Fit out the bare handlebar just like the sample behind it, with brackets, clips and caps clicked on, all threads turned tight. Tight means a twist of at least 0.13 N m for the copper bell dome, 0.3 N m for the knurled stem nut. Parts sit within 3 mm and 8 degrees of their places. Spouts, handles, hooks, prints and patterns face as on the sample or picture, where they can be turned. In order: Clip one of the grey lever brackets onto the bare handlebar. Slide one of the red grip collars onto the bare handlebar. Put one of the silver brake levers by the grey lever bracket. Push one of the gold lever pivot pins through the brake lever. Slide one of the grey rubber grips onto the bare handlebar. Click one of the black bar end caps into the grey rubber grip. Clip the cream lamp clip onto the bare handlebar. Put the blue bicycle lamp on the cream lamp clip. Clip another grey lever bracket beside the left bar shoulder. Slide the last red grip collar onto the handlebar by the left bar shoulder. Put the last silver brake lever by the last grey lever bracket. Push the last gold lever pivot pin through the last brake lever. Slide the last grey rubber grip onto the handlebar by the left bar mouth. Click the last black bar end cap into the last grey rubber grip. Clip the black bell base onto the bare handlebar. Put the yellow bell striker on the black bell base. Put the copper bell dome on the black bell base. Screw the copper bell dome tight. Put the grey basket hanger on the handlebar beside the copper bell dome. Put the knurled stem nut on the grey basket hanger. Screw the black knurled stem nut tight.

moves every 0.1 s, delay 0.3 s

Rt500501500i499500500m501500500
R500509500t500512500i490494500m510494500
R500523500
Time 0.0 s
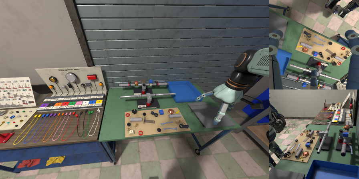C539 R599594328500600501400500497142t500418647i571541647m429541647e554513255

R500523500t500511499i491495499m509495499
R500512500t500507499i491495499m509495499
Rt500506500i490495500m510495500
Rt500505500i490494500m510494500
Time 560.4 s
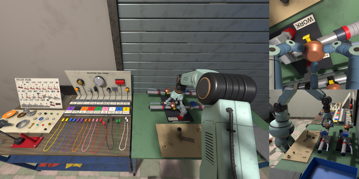C539 R580649382499600500449499586044t500469634i525514633m475515632e564545307

R501501499500552499500
R501501499500552499500
R500501499500553500500
R500501499500553500500
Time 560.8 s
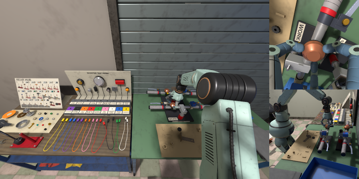C539 R581649382499600500524500597044t500468634i525514633m475515632e564545307

R500501499500553500500t500503498
R500501499500552500500
R500501499500552500500
R500501499500551500500
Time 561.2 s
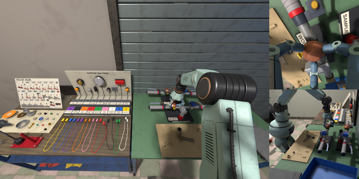C539 R581649382500600501586499552044t500468634i525514633m475515633e563545307

R499501499500552500500
R499500499500553500500
R499500499500552500500
R499501500500552500500
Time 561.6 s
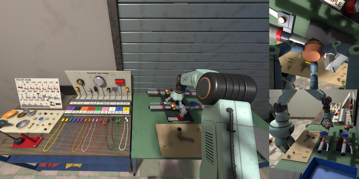C539 R581649382501600501597499477044t500468634i525514633m475515632e563545307

R500501500500553500500
R500501500500552500500
R500500500500493500500i494501498m502494498
hold
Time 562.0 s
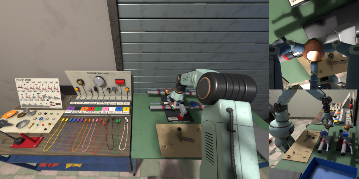C539 R581649382501600500561500421044t500469634i526513633m475515632e563545307

hold
Rt500504499i497497499m505497498
Ri496496499m506497498
Rt500505498i496495498m507497497
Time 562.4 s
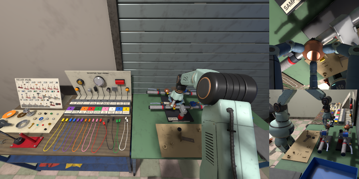C539 R581648382500600500540500408044t500469633i524515633m473513633e563545307

R499501500500502500500t500506498i495495497m508496497
R499501500500505500500i494494497
R500501500500506500500t500507497i492494496m509495496
R500501501500506500500
R500501501500507500500t500508496i490495495m508494495
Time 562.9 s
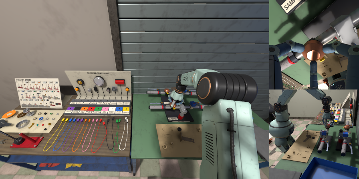C539 R581648382500600500539500408043t500469633i525514633m474514633e563545307

R500501501500507500500t500509497i488495495m509492495
R500501501500507500500
R500501500500507500500t500510496i487494494m510491494
R500501500500507500500i486494493m510490493
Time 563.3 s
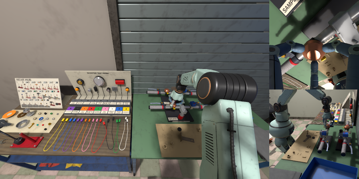C539 R581648382500600500530500405043t500469633i526513633m476515633e563545307

R501501500499507500500
R501501500499507500500t500511495i484493492m512489492
R500501500500507500500
Rt500512494i483493491m513488491
